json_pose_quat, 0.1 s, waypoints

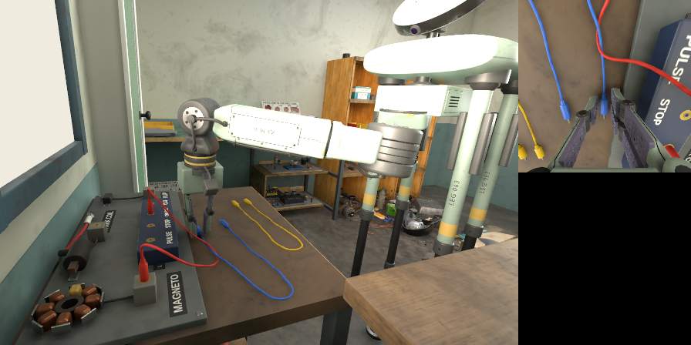R 827 -76 23, -1 -9 -100, 100 -10 0, 20. Base. Camera 1020 451 310, -53 -80 -27, -84 54 5
{"arm": {"position": [0.827, -0.076, 0.023], "rotation": [0.030, 0.740, 0.671, -0.031], "gripper": 0.020}, "base": [0.000, 0.000, 0.000]}

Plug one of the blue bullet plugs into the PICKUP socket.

{"arm": {"position": [0.827, -0.076, 0.018], "rotation": [0.025, 0.743, 0.669, -0.024]}}
